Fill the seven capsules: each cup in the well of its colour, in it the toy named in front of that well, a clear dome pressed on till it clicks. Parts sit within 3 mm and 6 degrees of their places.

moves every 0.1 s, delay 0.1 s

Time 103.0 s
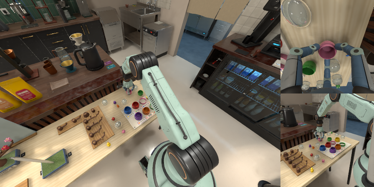C551 R472679402500600500494500600046t500469646i527516646m473516646e503564340

R501482499500502500500t500511497i487493496
R505472496500505500500
R511467492500509500500
R522469483500511500500
R532475475499512500500
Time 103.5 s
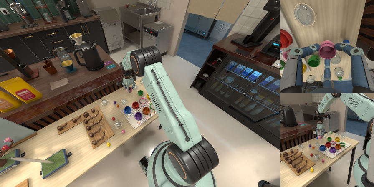C551 R475668400500600500502500600046t500469646i527515646m473516646e505555336

R539484469499514500500
R542493467500514500500m513490495
R541498468500513500500
R537501470499512500500
R530503475499510500500
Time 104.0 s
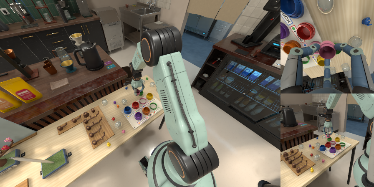C551 R495661384500600501527499596045t500469646i527515646m473515646e516536327

R522504482499507499500
R512503490499504499500
R504502497
hold
hold
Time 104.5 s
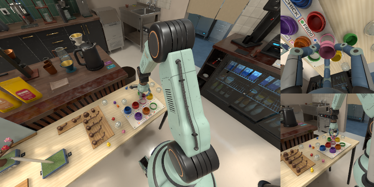C551 R505662376500600500538500593045t500469646i526515646m473515646e520532324

R500508500
R500517500
R500522501
R500523501
R500520500
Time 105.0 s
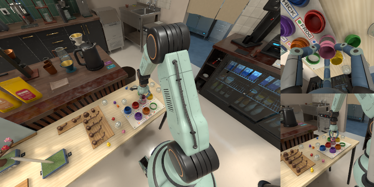C551 R505669376500600499538500593045t500469646i526515646m473515646e519536327

R500515500
R500510500
R500506500
hold
hold
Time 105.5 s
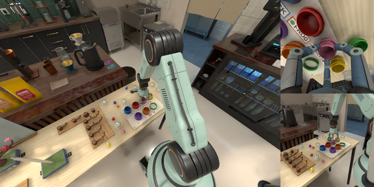C551 R505676376500600500538500593045t500469646i526515646m473515646e518540331

R500501499
hold
Rt500508497i491495497m510493496
R500500500t500503499i497498499m504497499
R500499500t500499500i501501500m499500500
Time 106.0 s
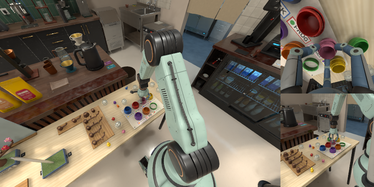C551 R505676376500600500538500593046t500469646i527515646m473515646e518540331

R500498500t500497500i503502500m497502500
R500497500t500495500i504502500m496502500
R500492500t500485500i513507500m488507500
R500487501t500488500i511506500m490506500
R499482506i508505500
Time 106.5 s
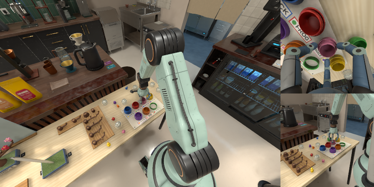C551 R505674376500600500538500593065t500458647i535520646m465520647e518539330

R497480513
R494484523
R492491533
R492497536
R492500534
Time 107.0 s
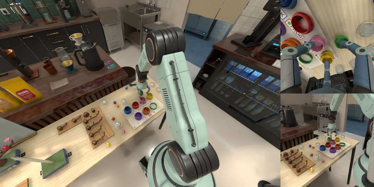C551 R502666387500600499537501593076t500454646i540523646m460523647e519539330

R493502528
R495503521
R498502512
hold
hold
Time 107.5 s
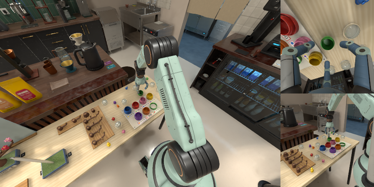C551 R500667399500600499537501593076t500454646i540523646m460523647e518547336

hold
R500508500t500505500i496498500m504498500
R500516500
R500521500t500505500i496498500m504498500
R500522500t500505500i496498500m504498500
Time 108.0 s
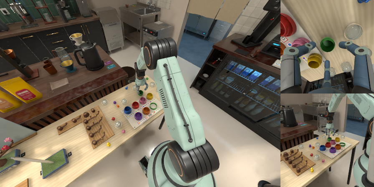C551 R500671399500600499537500593069t500458646i537522646m463521647e517549337

R500519500t500505500i496497500m504498500
R500513500t500505500i496497500m504498500
R500509499t500505500i496497500m504498500
R500506500t500505500i496498500m504498500
Rt500505500i496498500m504497500
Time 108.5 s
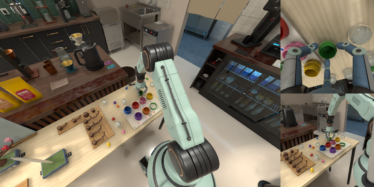C551 R500679399500600500537500593056t500465646i532518646m468518647e516554340

Rt500505500i496498500m504497500
Rt500502500i496498500m501499500
Rt500503499i495497499m505497499
Rt500507498i490494497m511494497
Rt500511496i486492495m515492494
R500499500
R500493500
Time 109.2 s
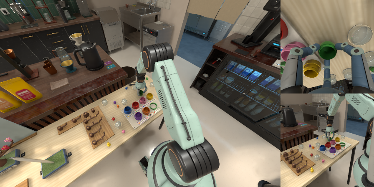C551 R500679399500600500537500593048t500469646i529516646m472516646e516554341

R500485499m512492496
R502476496500499500500
R506471492
R513469484500498500500
R520472475500498500500
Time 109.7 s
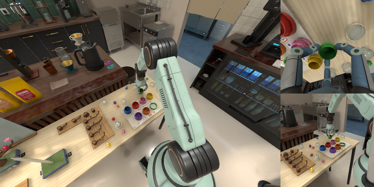C551 R501670397500600500537500593047t500470646i528516646m472516646e518547337

R525481467500498500500
R529489463500498500500
R530495461499498500500
R529498461499497499500
R528501464
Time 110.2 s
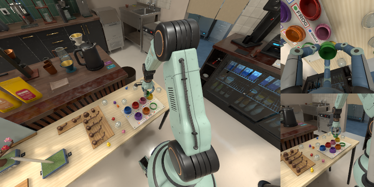C551 R514661379499600501533500594047t500470646i528516646m472516646e525531325

R525502468499498500500
R520504474
R515505480500499500500
R508503489
R502501497499500499500
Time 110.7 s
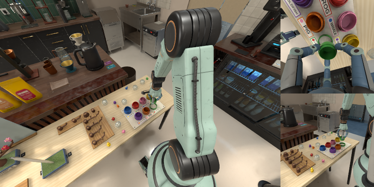C551 R527662363500600500530500596047t500470646i528516646m472516646e530525319

hold
hold
R500508500
R500517499
R499523499
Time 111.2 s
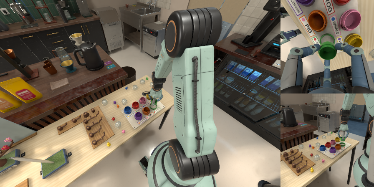C551 R527664363500600500530500596047t500470646i528516646m472516646e530526320

R499523499
R500520500
R500514500
R500510500
R500506500
